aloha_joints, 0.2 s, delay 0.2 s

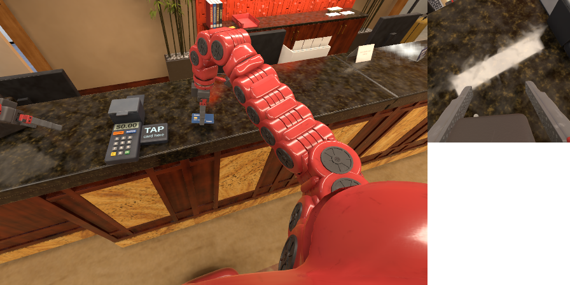R joints 44 35 -28 5 19 -38 -54, 669 -133 1227, 2 9 -100, 96 -27 0, 54. L joints 66 32 -23 8 25 -34 -33, 720 384 1278, 45 -21 -86, -42 -91 0, 80. Torso joints 841. Camera 159 -22 1703, 61 -19 -77, -29 -96 0
[1.145, 0.554, -0.400, 0.148, 0.436, -0.600, -0.577, 1.00, 0.769, 0.610, -0.496, 0.092, 0.336, -0.672, -0.935, 0.67, 0.841]

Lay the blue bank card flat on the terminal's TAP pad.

[1.145, 0.554, -0.400, 0.148, 0.436, -0.600, -0.577, 1.00, 0.502, 0.633, -0.452, 0.061, 0.385, -0.643, -0.846, 0.65, 0.841]
